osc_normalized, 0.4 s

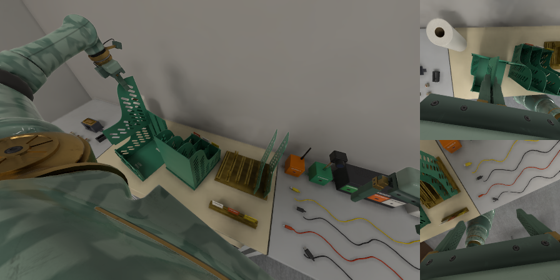R 407 -234 386, 0 0 -100, 0 -100 0, 110. L 345 697 435, 25 0 -97, -4 -100 -1, 2. Base. Head 36 48. Camera 87 46 740, 54 39 -74, 59 -81 0

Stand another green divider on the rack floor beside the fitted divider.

[0.000, 0.000, 0.000, 0.000, 0.000, 0.000, -1.00, 0.004, -0.001, -0.464, 0.000, 0.000, 0.000, 0.99, 0.000, 0.000, 0.000, 0.000, 0.000]
